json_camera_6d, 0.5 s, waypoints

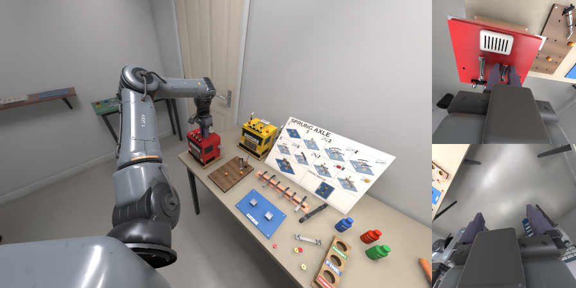R 291 314 -308, 0 77 63, 9 63 -77, 94. L -65 -53 834, 0 77 63, 66 48 -58, 21. Base. Head 85 39. Camera 678, 0 -77 -63
{"right": {"position": [0.291, 0.314, -0.308], "rotation": [0.996, -0.055, 0.067, 0.086, 0.631, -0.771], "gripper": 0.094}, "left": {"position": [-0.065, -0.053, 0.834], "rotation": [0.754, -0.417, 0.507, 0.657, 0.478, -0.583], "gripper": 0.021}, "base": [0.000, 0.000, 0.000], "head": [1.484, 0.686]}

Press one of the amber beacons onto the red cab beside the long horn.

{"right": {"position": [0.291, 0.314, -0.308], "rotation": [0.996, -0.055, 0.067, 0.087, 0.631, -0.771], "gripper": 0.094}, "left": {"position": [-0.051, -0.066, 0.800], "rotation": [0.754, -0.418, 0.507, 0.657, 0.478, -0.583], "gripper": 0.030}, "base": [0.000, 0.000, 0.000], "head": [1.484, 0.686]}
